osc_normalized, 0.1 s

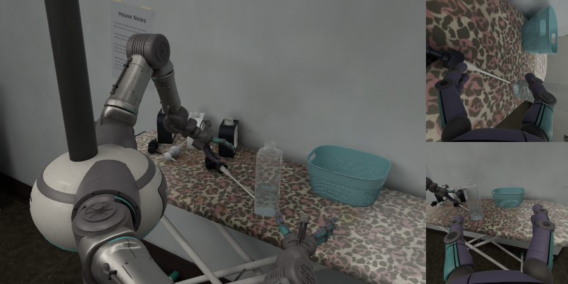R 373 -118 902, 47 88 0, 88 -47 0, 83, tips 0 -50 96, 8 49 97, -8 49 97. L 318 357 813, 77 -16 -62, 41 -61 67, 73, tips 0 42 96, 8 -42 97, -8 -41 97. Camera 87 -763 1385, 16 89 -42, 98 -18 -1

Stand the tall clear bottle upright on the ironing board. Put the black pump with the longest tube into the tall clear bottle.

[-0.010, 0.095, -0.026, 0.000, 0.000, -0.013, -1.00, 0.000, 0.000, 0.000, 0.000, 0.000, 0.000, 0.000, 0.000, 0.000, 0.010, 0.053, 0.005, -0.076, 0.119, 0.085, -0.75, 0.000, 0.000, 0.000, 0.000, 0.000, 0.000, 0.000, 0.000, 0.000]
